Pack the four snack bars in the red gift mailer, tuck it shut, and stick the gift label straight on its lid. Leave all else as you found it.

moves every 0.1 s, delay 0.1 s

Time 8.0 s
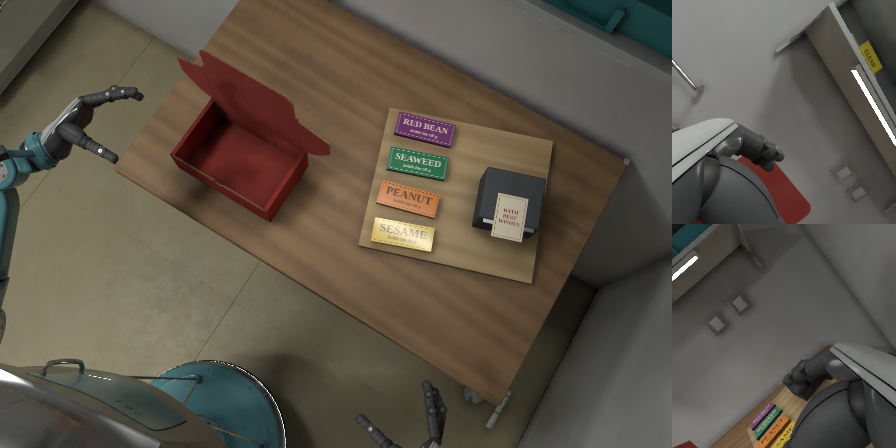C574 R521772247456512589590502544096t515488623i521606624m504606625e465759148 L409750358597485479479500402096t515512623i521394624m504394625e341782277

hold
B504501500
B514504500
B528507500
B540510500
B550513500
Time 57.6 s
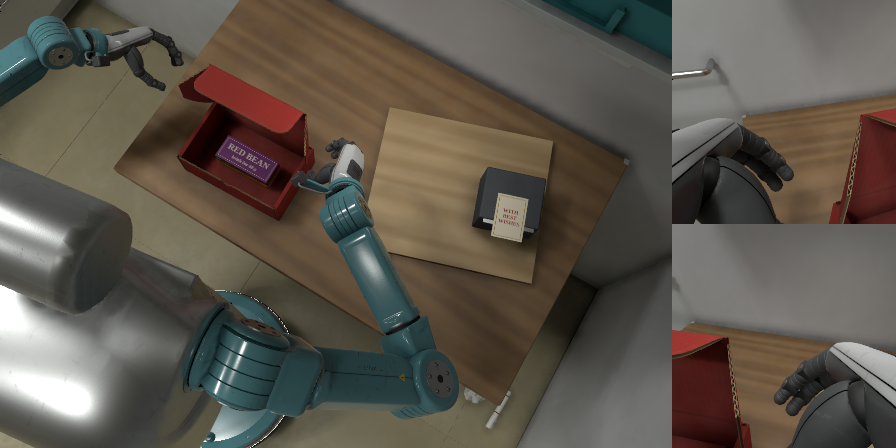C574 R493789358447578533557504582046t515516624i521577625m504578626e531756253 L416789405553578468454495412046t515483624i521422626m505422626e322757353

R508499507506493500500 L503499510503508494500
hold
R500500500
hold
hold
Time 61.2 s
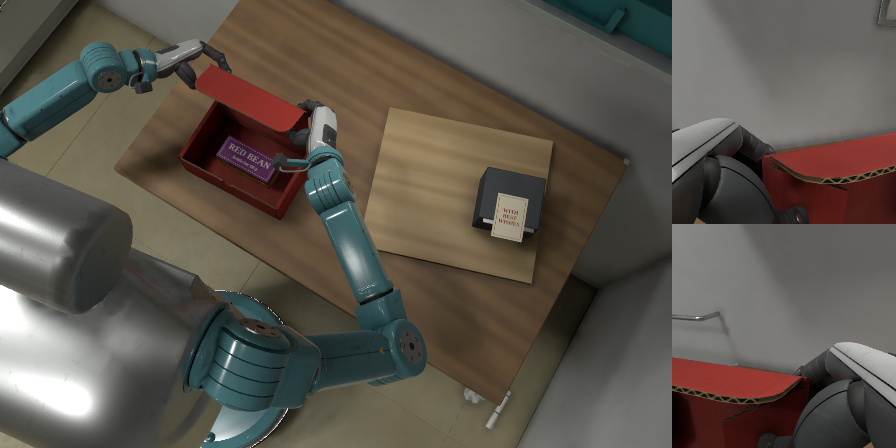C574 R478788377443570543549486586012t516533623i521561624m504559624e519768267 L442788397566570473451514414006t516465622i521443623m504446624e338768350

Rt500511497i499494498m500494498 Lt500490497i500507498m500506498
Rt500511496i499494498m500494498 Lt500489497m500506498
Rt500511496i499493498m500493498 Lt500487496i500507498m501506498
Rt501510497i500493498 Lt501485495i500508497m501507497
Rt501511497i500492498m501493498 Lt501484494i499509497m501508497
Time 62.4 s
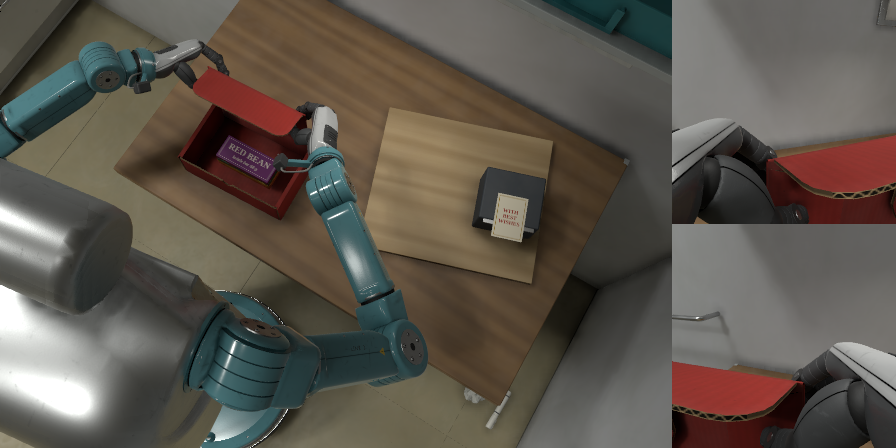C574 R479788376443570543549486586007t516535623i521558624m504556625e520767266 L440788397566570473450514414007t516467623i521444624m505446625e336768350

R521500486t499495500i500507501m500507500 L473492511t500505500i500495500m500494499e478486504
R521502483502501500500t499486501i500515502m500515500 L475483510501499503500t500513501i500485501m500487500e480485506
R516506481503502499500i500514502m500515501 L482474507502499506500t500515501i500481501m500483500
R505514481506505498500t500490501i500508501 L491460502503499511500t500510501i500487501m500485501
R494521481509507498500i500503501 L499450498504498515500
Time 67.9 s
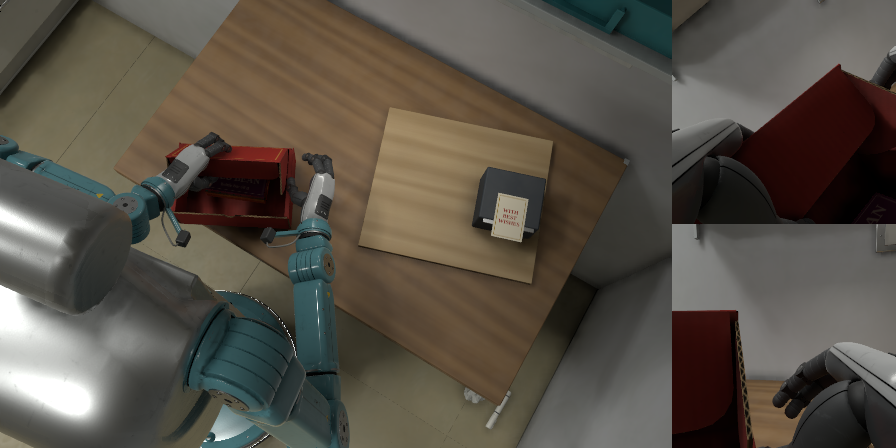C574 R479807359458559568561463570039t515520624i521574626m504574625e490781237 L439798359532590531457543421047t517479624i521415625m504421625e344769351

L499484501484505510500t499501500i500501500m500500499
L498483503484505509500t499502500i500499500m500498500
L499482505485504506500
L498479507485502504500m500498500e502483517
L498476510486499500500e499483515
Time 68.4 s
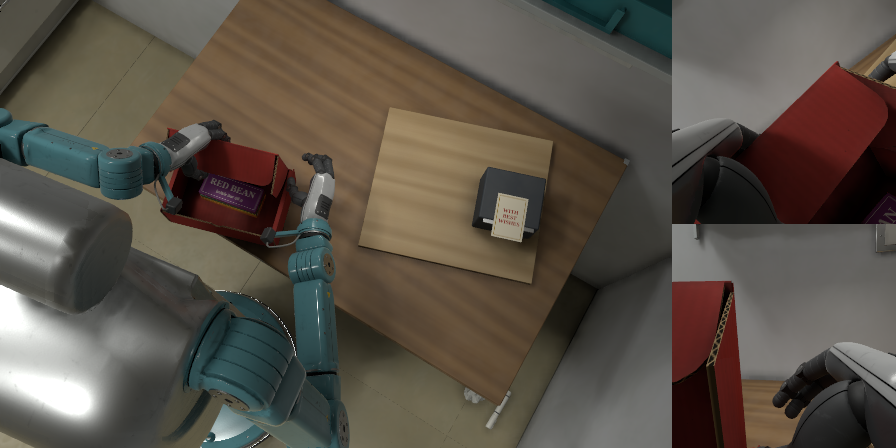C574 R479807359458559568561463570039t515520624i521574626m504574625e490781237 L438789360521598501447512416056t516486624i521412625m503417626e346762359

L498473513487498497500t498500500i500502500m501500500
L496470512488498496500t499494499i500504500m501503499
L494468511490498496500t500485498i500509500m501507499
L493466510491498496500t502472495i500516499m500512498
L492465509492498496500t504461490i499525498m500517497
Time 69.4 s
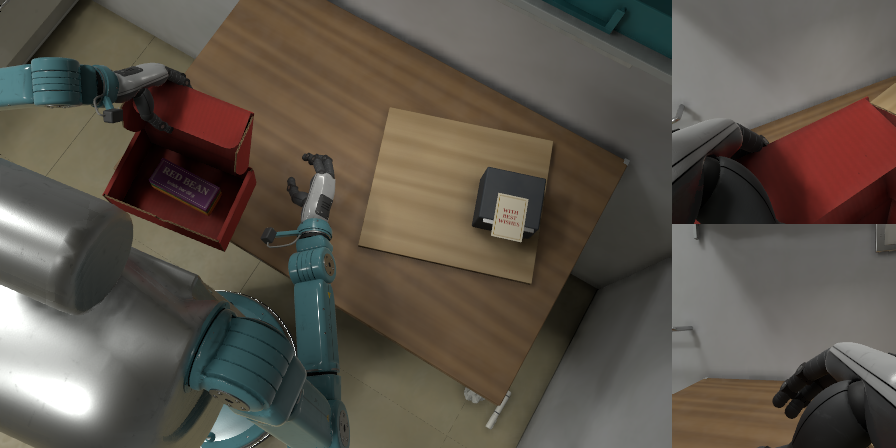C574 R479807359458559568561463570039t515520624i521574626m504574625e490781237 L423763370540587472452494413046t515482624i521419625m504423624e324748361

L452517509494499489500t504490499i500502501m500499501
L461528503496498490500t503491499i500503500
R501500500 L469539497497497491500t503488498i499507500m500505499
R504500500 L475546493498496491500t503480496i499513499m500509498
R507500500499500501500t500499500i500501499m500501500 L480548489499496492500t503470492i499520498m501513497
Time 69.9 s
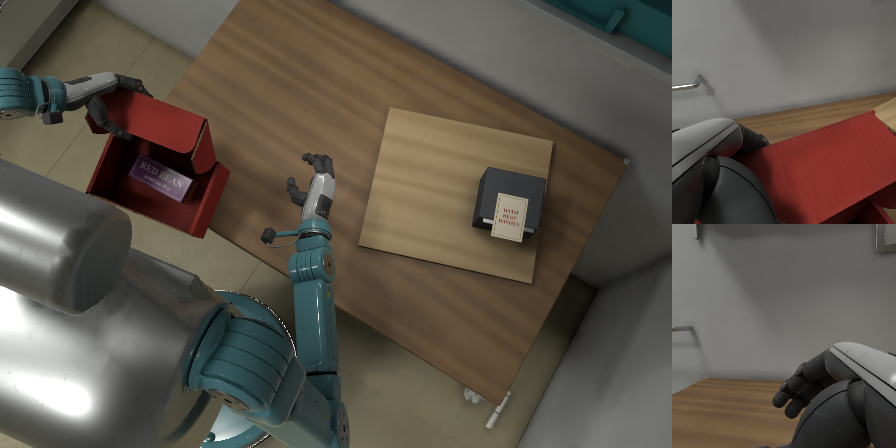C574 R480807359458559568561463570039t515520624i521574626m504574625e491780237 L404780371556577469455497411053t516484624i521415625m503417625e297735341

R508504501497498503500 L487547485500496493500t504466490i500522497m501514497
R507509503495496506500t500497500i500503499m500503500 L495545482500496495500t504468491i500519498m501511498
R506513504493495507500i500502500 L500548478499496498500t502473493i499514499m500505499
R499500501500500499500i500502500 L500500502500500500500t503480496i499507500m500501500
L501500503
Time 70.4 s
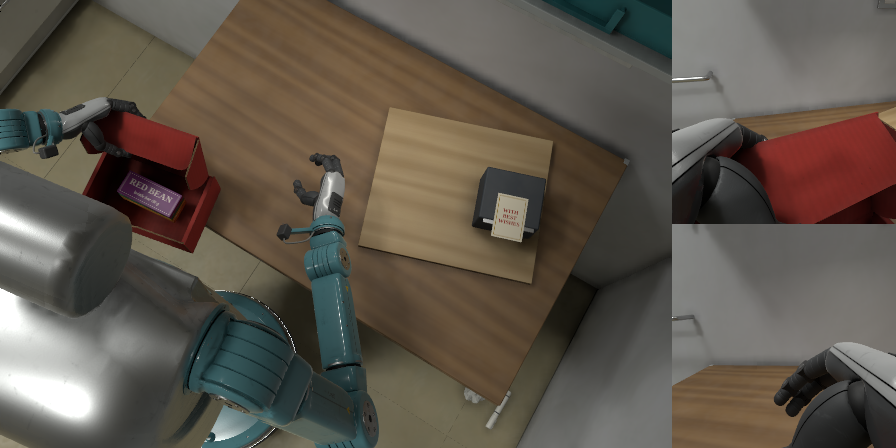C574 R483809359451560563560471574044t515517624i521576625m504577625e499778240 L401788368561576477457507410043t514481624i521422625m504425624e294737335

R497495498502502498500 Lm500501500
hold
hold
Lt502481496i500506500m500501500
R499499500500498499500t500504500i500498500m500497500 Lt502488498i500502500m500499500
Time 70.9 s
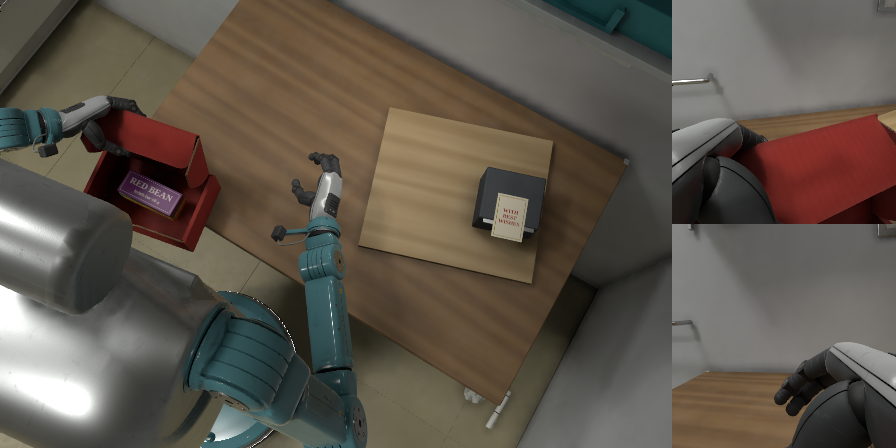C574 R482808359454560565561468573045t515517624i521577625m504577625e497779239 L402788369562575477457508410044t514482624i521421625m504425624e294737335

R495496498499493496500t500505500i500496500m500496500 Lt502491499i500500501m500498501
R491492495497487492500m500496500 Lt502494500i500498501m500497501
R488489493495481489500i500496500m500497500 Lt501495500i500498501
R485487491494476486500t500506499i500497500
R484486490493474485500t500501500i500499500 Lt500490499i500504500m500501500
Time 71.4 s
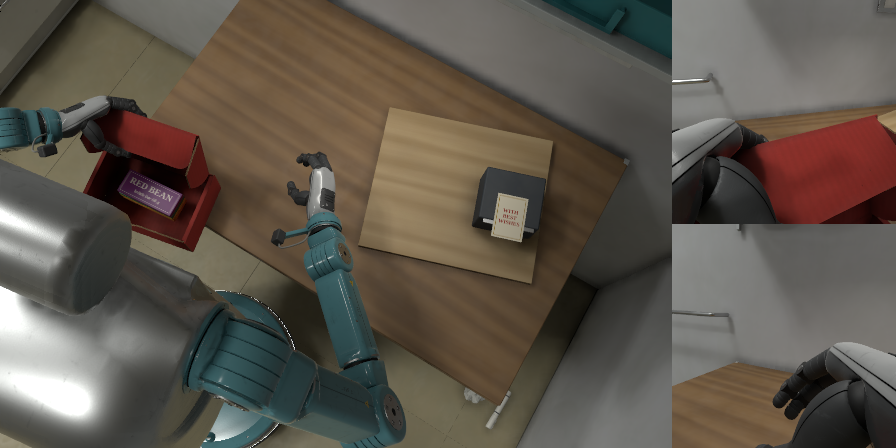C574 R476804355449571548534465587035t515522624i521572625m504572625e517768244 L402788368562574476457508410050t514484624i521416626m504421625e294737335

R484487489493474485500t500506500i500497500m500498500 Lt501485497i499509499m500503499
R483487489493474485500t501513497i500491498m500495499 Lt501481497i499511499m500504499
R482488488494474485500t500502500i500499500m500499500 Lt502483497i499508499
R477491487497474484500t500494501i500503501m500501501 Lt502485498i500504500m500501500
R470494486501474485500 Lt502488498i500502500m500499500
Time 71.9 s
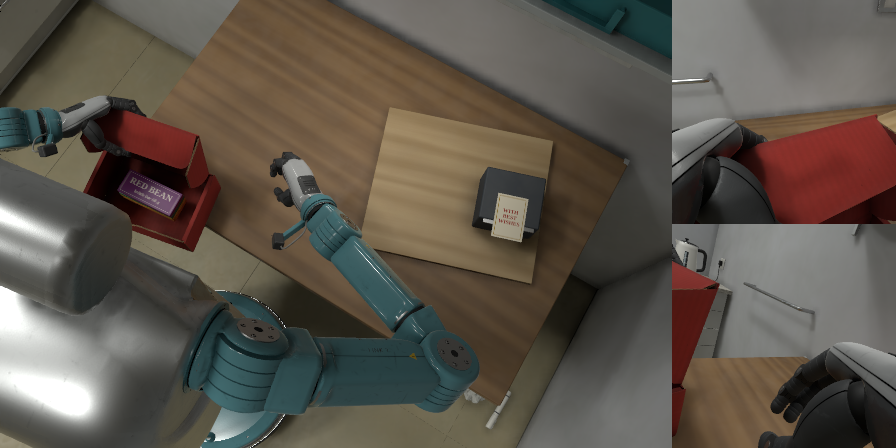C574 R467799348457589518481472594026t515528623i521569625m504570625e537746262 L402788369562575476457508410045t514482624i521421625m504424624e294737335

R463498485505474485500 Lt502490499i500501501
R460500484507474486500 Lt501492499i500500501m500499500
R459501483508474486500 Lt501493499
R460502483508474486500
R460502484508474486500e488500537 Lt501489499i500505500
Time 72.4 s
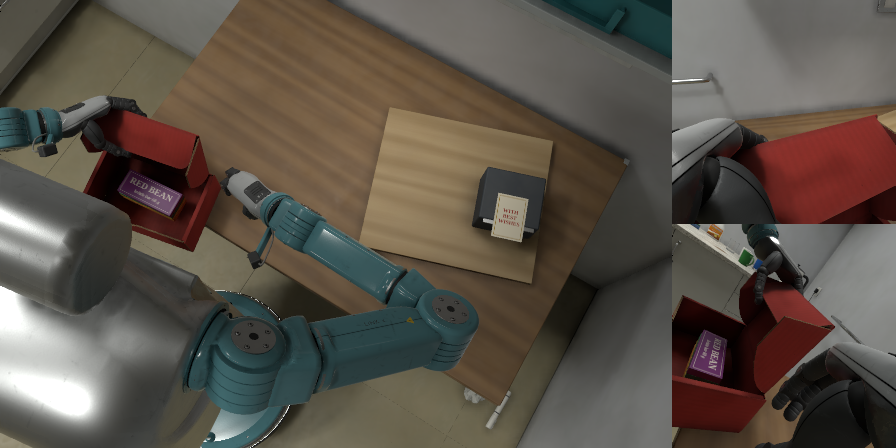C574 R447799339476596514433473570034t515522624i521571626m504571626e535745277 L402788368562574476457508410048t514483624i521417626m504422624e294737335

R460502484508475486500e485500540 Lt501486498i500507499m500501500
R462505487508477488500 Lt502485498i500508500m500502500
R466509490507480490500 Li499506500
R473514496505486493500 Lt502487498i499503500m500501500
R480519501504491497500 Lt501489499i499502500m500499500
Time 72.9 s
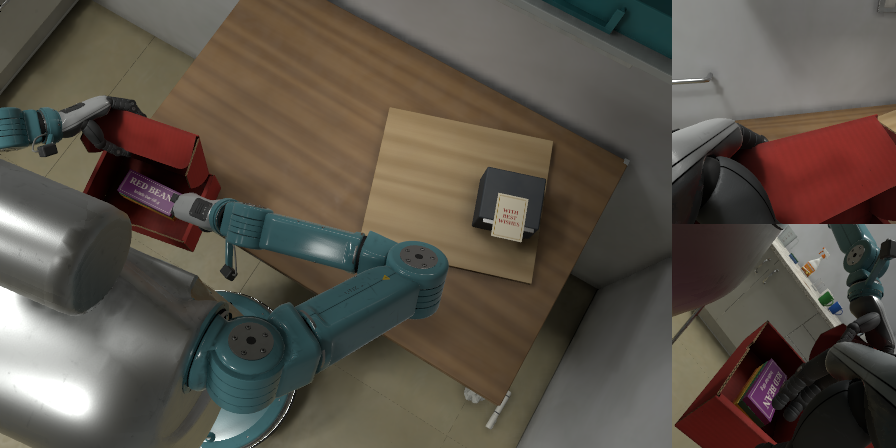C574 R429803333490597520408483536034t515522624i521571626m504571626e525748295 L402788368562575476457508410046t514483624i521420625m504424624e294737335

R488520501502495499500 Lt501491499i500501500
R495518501 Lt501492499i500501500
R498518500 Li500501500m500499500
R500517500t500504500i500496500m500496500
R500514500t500506500i500494500m500494500 Lt501490499i500503500m500501500
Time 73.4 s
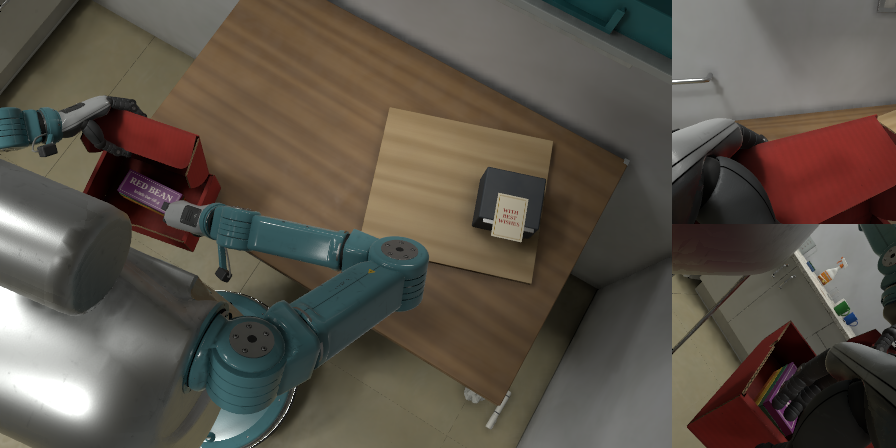C574 R426813333490597522406483531033t515523624i521571626m504570626e520753296 L402788368562574476457508410048t514483624i521418625m504422624e294737335

R500510501t500506500i500494500 Lt501489498i500504500
R500506500t500505500i500494500m500494500 Lt502487498i500505500m500502500
R500502500t500505500i500494500m500494500
Rt500504500i500494500m500494500 Lt501489498i500503500
Rt500504500i500494500m500494500 Lt501490499
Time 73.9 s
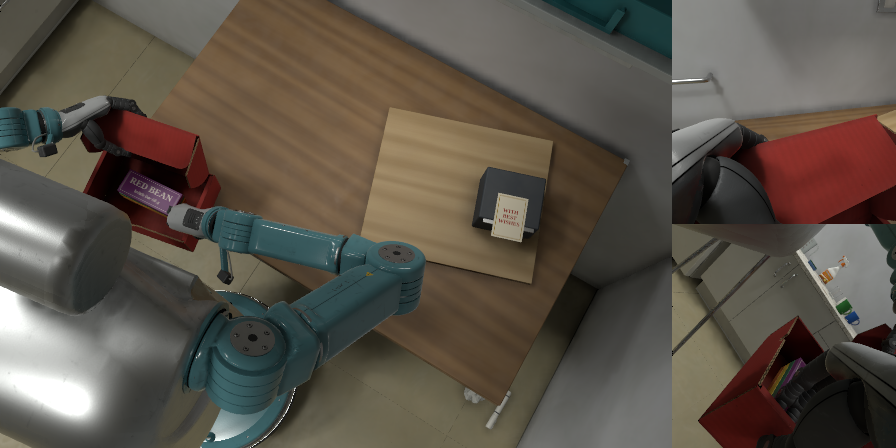C574 R426816333489597522407483531015t515531625i521561626m504561626e520754295 L402788368562574476457508410046t514482624i522419625m504423624e294737335

Rt500505500i500494500m500494500 Lt501491499i499502500m500499500
Rt500505500i500494500m500494500
Rt500505500i500493500m500494500 Lt501492499i500501500
Rt500506498i500495498m500497498
Rt501517494i499489495m501494496 Lt501491499m500501500
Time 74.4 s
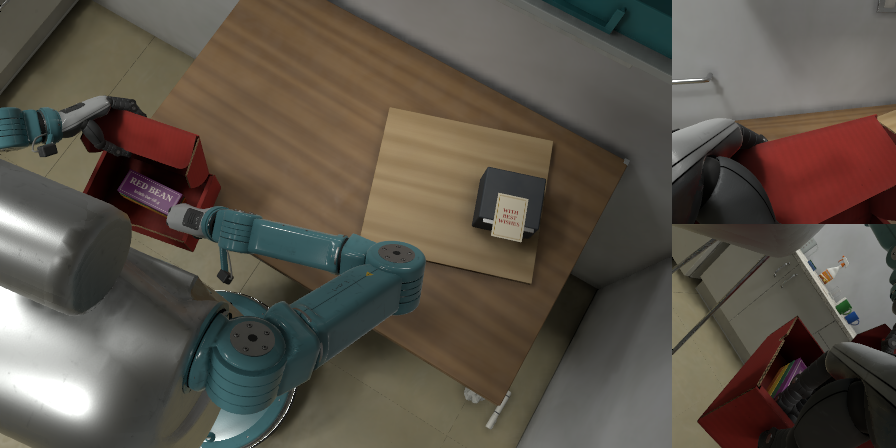C574 R426816333489597522407483531006t515534625i521555627m504555627e520754295 L402788368562574476457508410048t514483624i522418625m504422624e294737335

Rt503527488i498483491m501491494 Lt501490499i500503501
Rt503528487i498482491m501490494 Lt501489499i499504501
Rt503528488i499481491m500489495 Lm500501500
hold
hold
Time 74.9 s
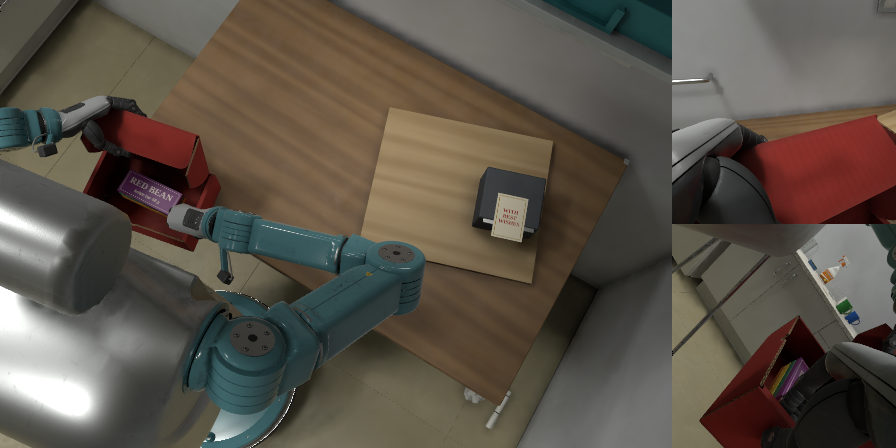C574 R426816333490597522406483531004t515536624i520555625m504555626e520754295 L402788368562574476457508410047t514483624i521418626m504423624e294737335

R500500502t504528488
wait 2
R500499502
R502499504 L503502503
R505500507 L506502506
R510501511500501500500 L511502511499501499500
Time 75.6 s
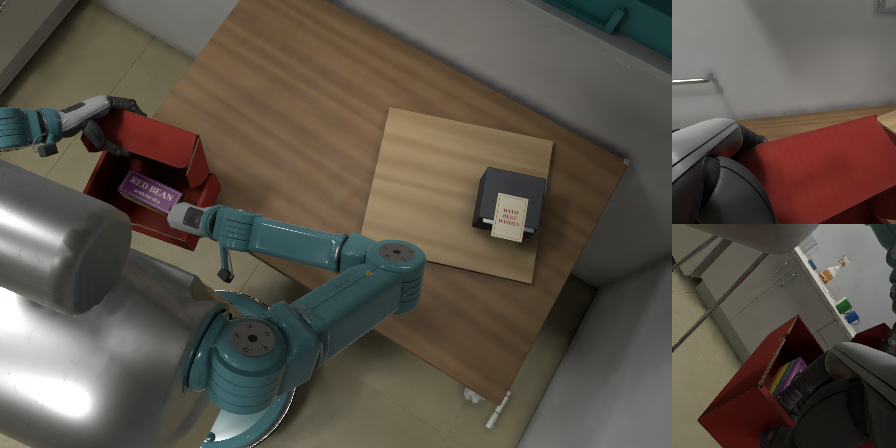C574 R426816334490597522406483531004t515536624i521554625m503555626e520753296 L402788369563574477457507410047t514483624i521418626m504423624e295738335

R513501515 L516502515
R516501518500502500500 L519502518499502500500t501490499i500503500
R518500519 L520502518
R519500518500502500500 L522502518499502500500
R521500516500502500500 L525502516499502500500
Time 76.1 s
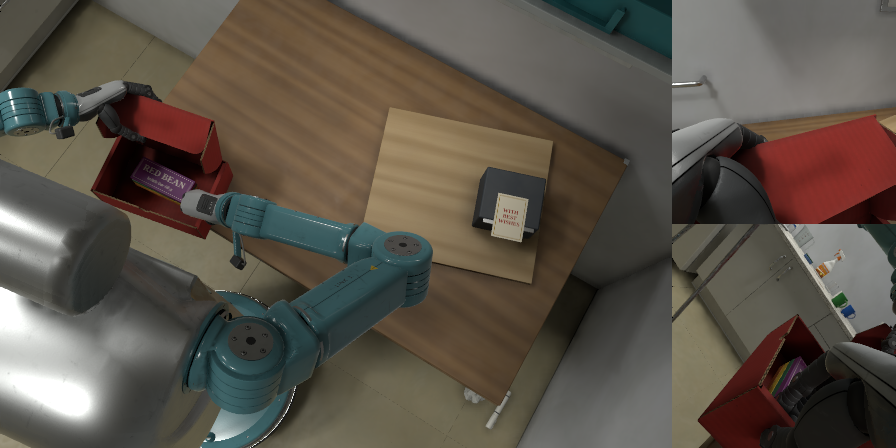C574 R434816342490597522407483533004t515536624i521554625m503555626e523747298 L410788378562574475455507411047t513483624i521418625m504423624e303746342

R525501512500503500500 L529502512499503500500
R528500509501503500500 L533502509499503499500
R530501507500503500500 L535502507499504499500
R530500506500503500500 L536502506499504500500
R530500505500504500500 L537502506499504500500
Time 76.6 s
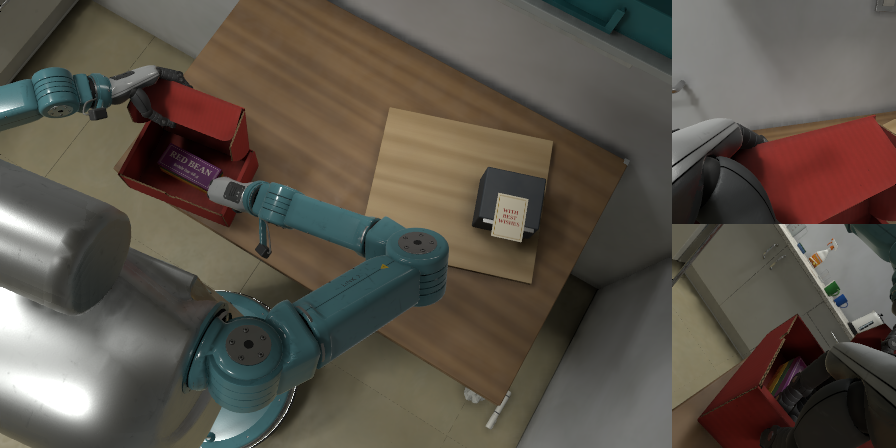C574 R447816347491597523409483537004t515536624i521554625m503555626e529739296 L425788384561574472451507413047t513483624i521418625m504423624e318755350

R530500505500504500500 L537502506499504500500
R531501505500503500500 L537502505500504500500
R531501506500503500500 L537502505500504500500
R529500505500504500500 L535502505499503500500
R526500504500503500500 L531502505499503500500
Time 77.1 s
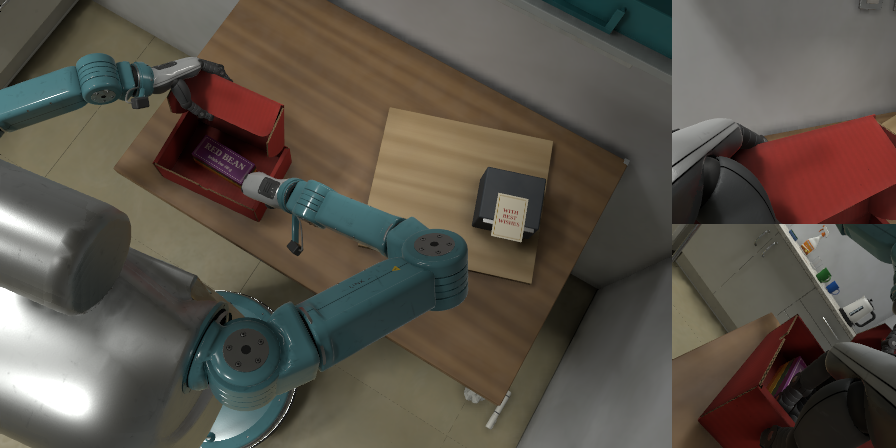C574 R463816350493597523411483543004t515536624i521554625m503555626e534730293 L444788388559574468446507416047t513483624i521418625m504423624e336760357

R520500503500502500500 L524502503499503500500
R513500503 L517502501
R506500502499501500500 L510502500
hold
L502502498
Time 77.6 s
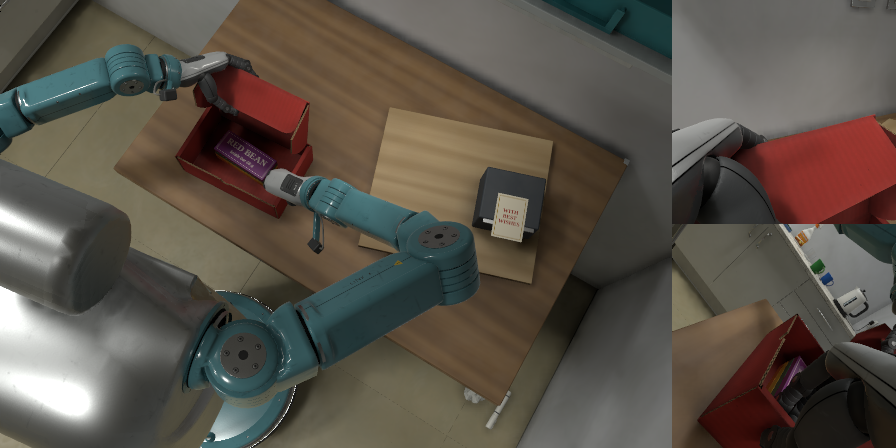C574 R471816351493597523413483546004t515536624i521554625m503555626e535724295 L453788390558574467444507418047t514483624i521418625m504423624e343760359

hold
Lt501493499i500502500
L501503497t500498500i500501500
L501503496t500501500i500499500m500499500
L500503495t500501500i500499500m500498500
L500503495t500501500i500498500m500497500
L500504495t500502500i500498500m500497500
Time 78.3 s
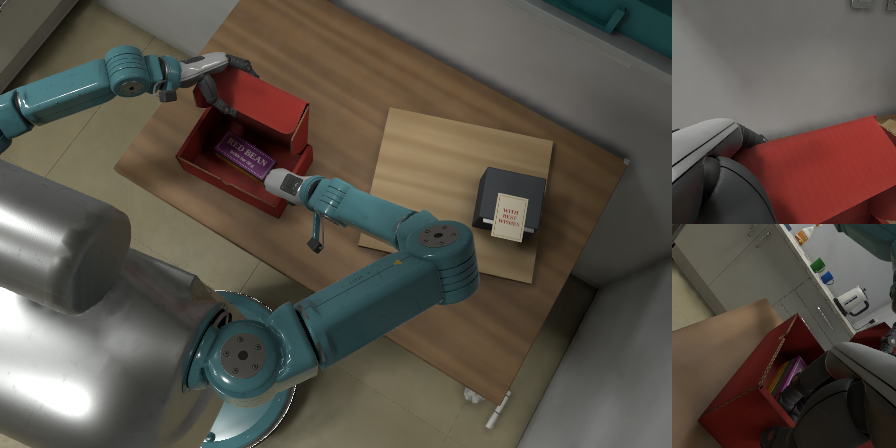C574 R471816351494597523413483546004t515536624i521554625m503555626e535725295 L452788389559574467444508418052t514485624i521416625m504422624e342761359

L500504495t500507500i500495500m500494500
L499504495t501514500i500488500m500487501
L499504496t501521499i500482499m500479500
L499503496t502523498i500481497m500477499
L500502496t502518497i500487496m500481498
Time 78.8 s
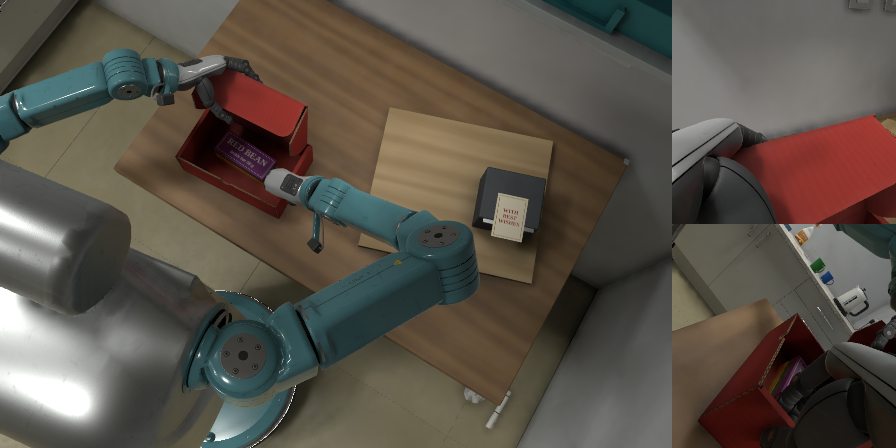C574 R471816351494597523413483546004t515536624i521554625m503555626e535725295 L451788388558574467444508418086t515503624i521399625m504404625e341761358

L500501497t501511497m500488498
L500499498t501504499i500502502m500498500e498496503
L500498498t499494502i500508504m500507502
L500497499t499491503m500509502
L500495499t499496501i500506502m500508501
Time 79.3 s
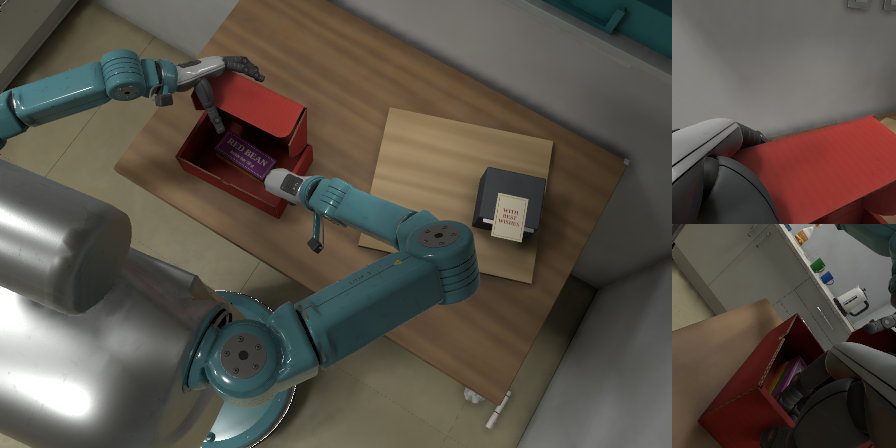C574 R471816351494597523413483546004t515536624i521554625m503555626e535725295 L451787386558574466443507418096t516515622i521394624m504394625e340760359

Rm501488494 L500495499t500493502i500507502m500501501
L500496499t500481504i499514503m500504501
Lt500468504i499520503m500508501
Lt500477503i499514502m500506500
Lt499486502i500510500m500505500
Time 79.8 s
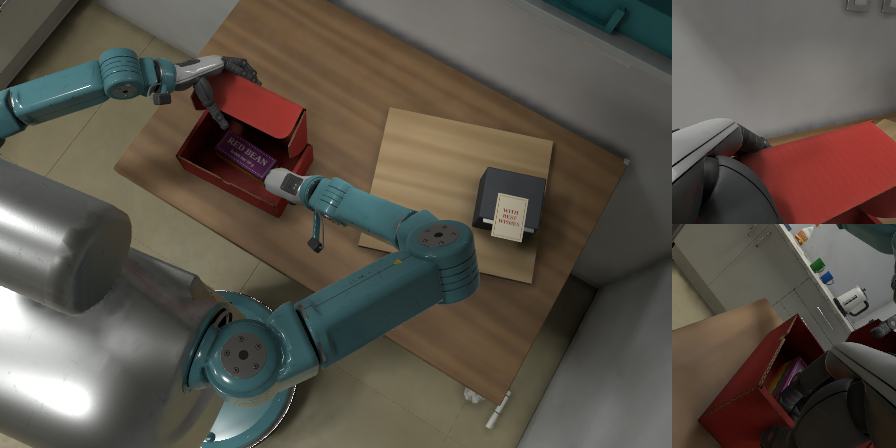C574 R471816351494597523413483546004t515536624i521554625m503555626e535725295 L451786386558574466443506418074t516496627i520411628m504403626e340760359

Lt500499500i500502498
L500496500501499501500t500504499i501497498m500499499
L501488499501497506500t500506499i501495499
L503480497502494510500t499506498m500499499
L504473496504492513500t500509498i500490499m500498500
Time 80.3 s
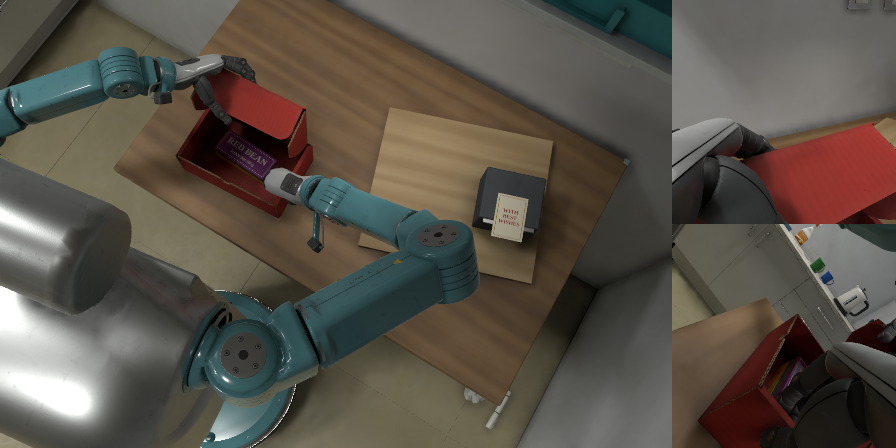C574 R471816351494597523413483546004t515536624i521554625m503555626e535725295 L451782386555577468445504416075t515497626i521411626m504404625e342759361

L504468497505493515500t500511498i500489499m500496500
L504464498507496516500t500508499
Rt502518494i499489496m501493497 L504464498508499516500t500496500i500505500m500506500
Rt500503499i500498499m500499499 L504469498507500514500t500488500i500512500m500512500
Rt500499500i500501500m500501500 L503477499505500510500t500489500m500512500
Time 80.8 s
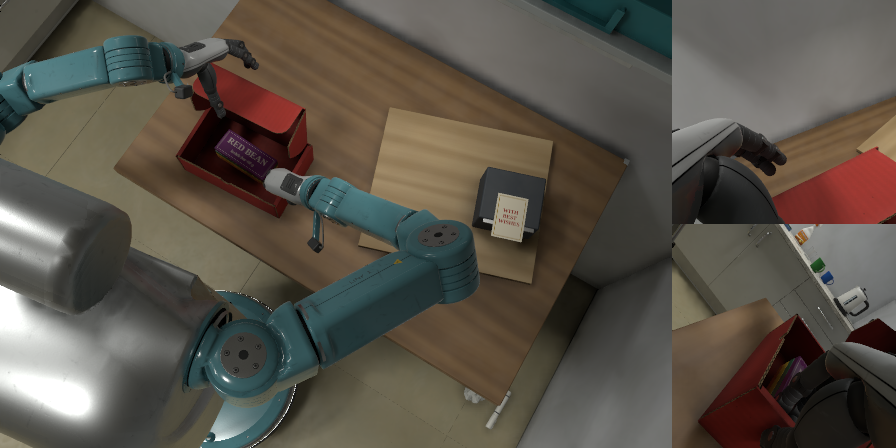C574 R471816351494597523413483546004t515535624i521555626m503555626e535725295 L452765385534592482452501412085t515504625i521404626m504404625e357748370

Rt500499500i500502500m500501500 L502489501503500506500t500491499i500510499m500512500
R500498500501500500500t500499500i500502500m500502500 L502498503t500490500i500511500m500512500
R500496499t500498500i500502500m500502500 L502502504t500489500i500511500m500510500
R500491497503500499500t500494499i500507499m500508499 L502502504t500490500i500505500m500505500
R500481495505500497500t500488499i500512499m501513499 L502501504t500497500i500504500m500503500
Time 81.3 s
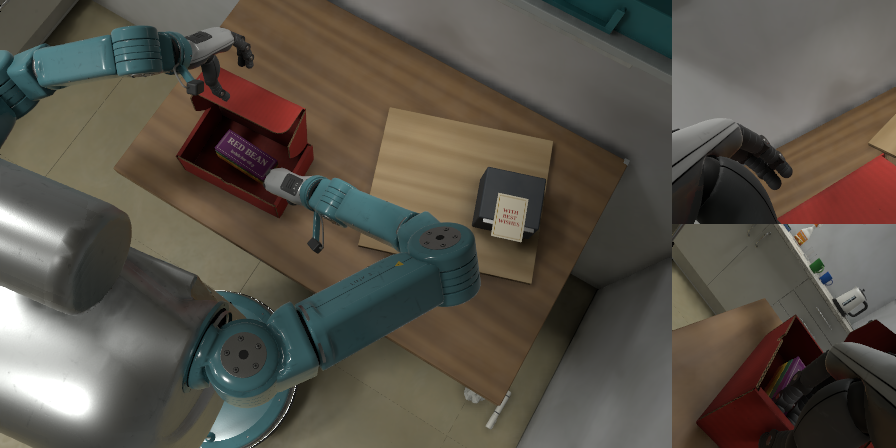C574 R471814351494597524413483546011t515532625i521558626m503558626e536725292 L453762386527595486452500412050t515487625i521422625m504422625e360745372

R502476493505504498500t500485500i500517500m501516500 L502501503t500497500m500501500
R506479492502511501500t500483500i500519500m501517500 Lt500499500m500501500
R512485492498518505500t500482500i500519500m501518500 Lt500492499i500506499m500503499
R516489492495524508500t501484500i500516500m500516500 Lt500499500i500501500m500501500
R517492492493527510500t501490500e503511466 Li500499500m500499500
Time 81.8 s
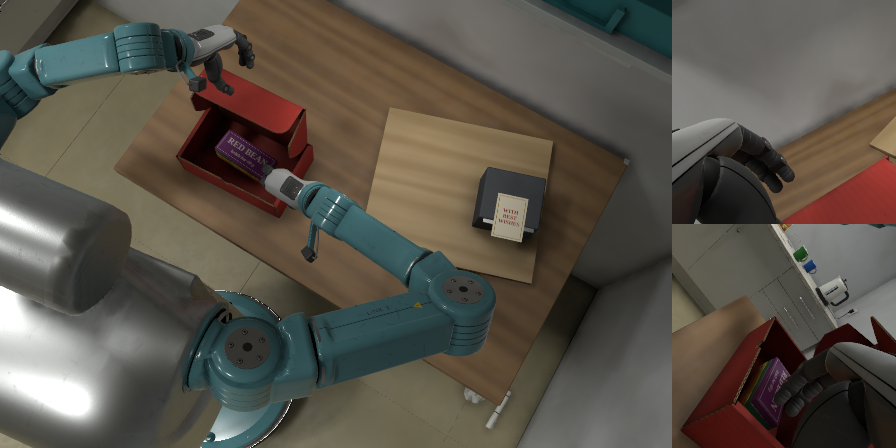C574 R475804347497596527424480561058t515510624i521583625m504583626e541733272 L454762387527595486452500412040t515481624i521427625m504425625e361745372

R516493492492527511500 Lt500502500
R513495496493526513500t500499500 Lm500499500
R508498500494525516500
R504500503495524519500
R503501504495524520500
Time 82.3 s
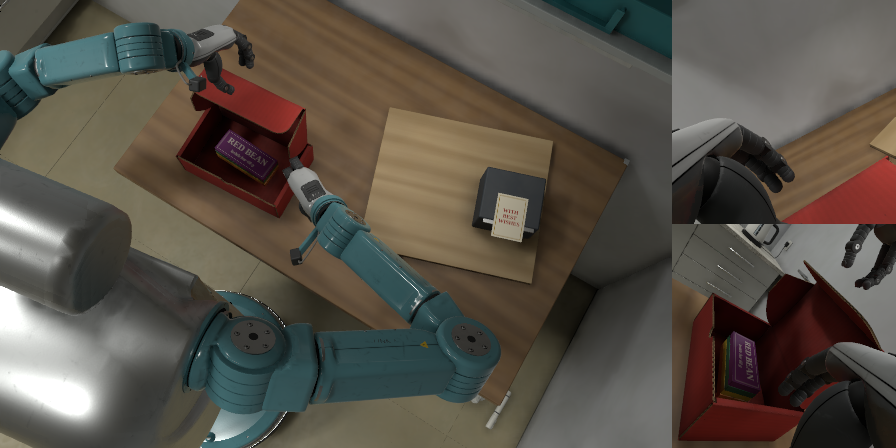C574 R481802345483597518467477592072t515503624i521590625m504590626e540738260 L454762387527595486452500412043t515482624i521425625m504424625e361745372

R502501505495523520500
R501502505495523520500
R501502505495524519500
R500503505495523519500
R498504506495522519500
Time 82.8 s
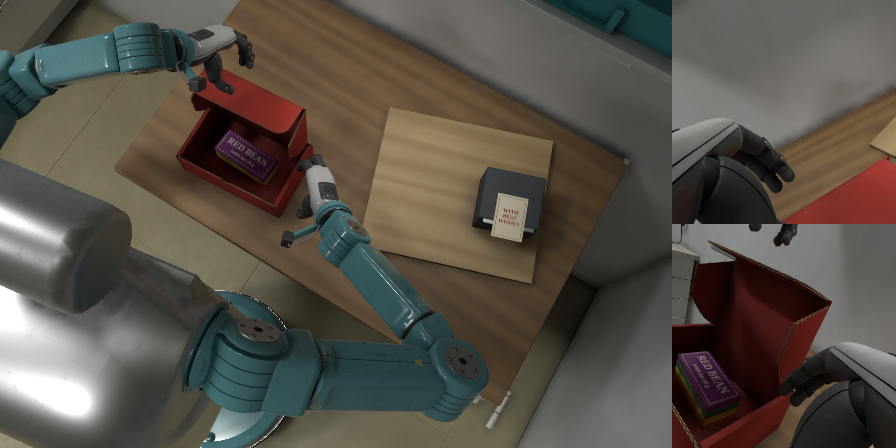C574 R481802348458588522517483597072t515503624i521590625m504590626e536747254 L454762387527595486452500412043t515482624i521425625m504424625e361745372

R495508509495521518500
R493510510494518516500
R493509509495514513500
R495506507497510510500e492511503
R497503503498506505500
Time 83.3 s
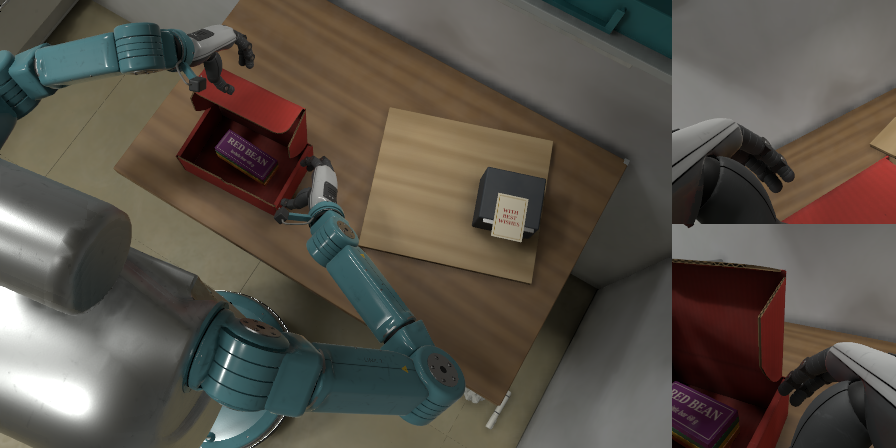C574 R477806352442575531549503587072t515503624i521590625m504590626e530757254 L454762387527595486452500412043t515482624i521425625m504424625e361745372

hold
hold
hold
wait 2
R500500499
hold
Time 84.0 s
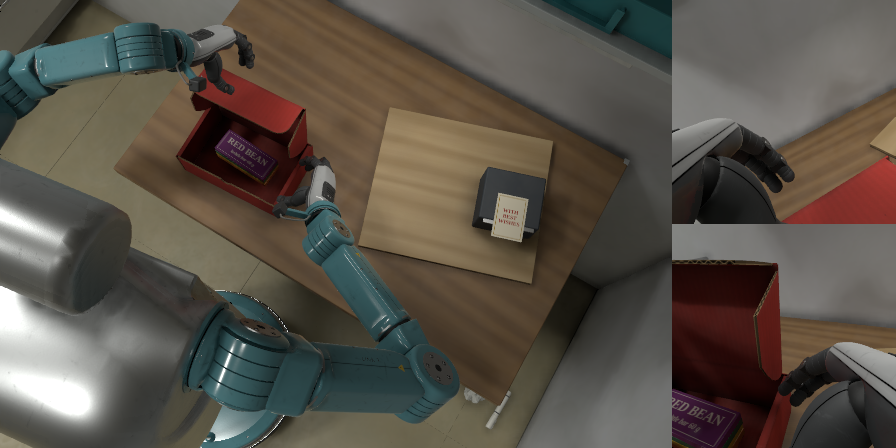C574 R477806353441574532552505585072t515503624i521590625m504590626e529757255 L454762387527595486452500412043t515482624i521425625m504424625e361745372

hold
hold
R499506502501499500500 L507505499
R497512504 L514510497
R496513503 L518515496499500500500
R496510502 L516518495
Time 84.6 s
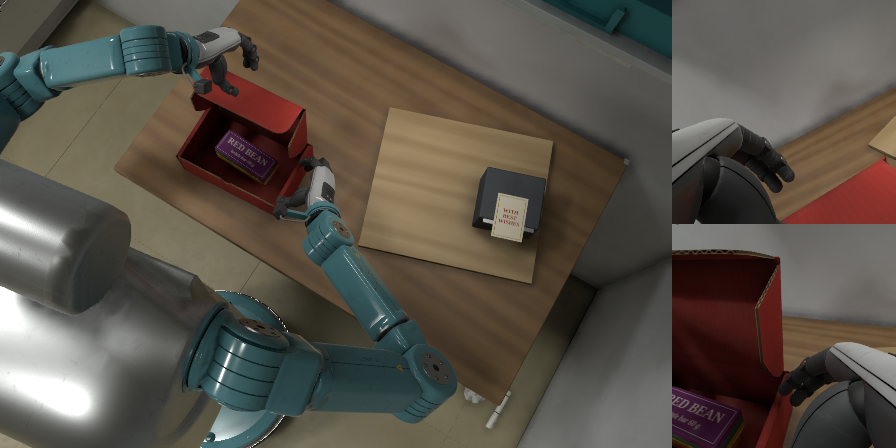C574 R476809354441574532552504586072t515503624i521590625m504590626e527760255 L458765386527595485452500412043t515482624i521425625m504424625e365747371

L508521493
R499503500 L500523490501500500500e495510495
L494522487503500501500
R499503500 L492519485505500502500
Rt498501500 L491517483506499502500
